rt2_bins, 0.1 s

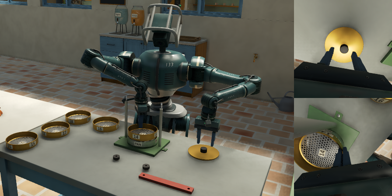R 345 -40 72, 5 1 -100, -91 -42 -5, 3. L 426 305 63, 0 0 -100, -16 -99 0, 55. Base. Camera 1784 342 727, -92 -22 -32, -24 97 3

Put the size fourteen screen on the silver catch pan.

0 129 128 127 127 129 128 255 128 128 128 128 128 128 127 128 128 128
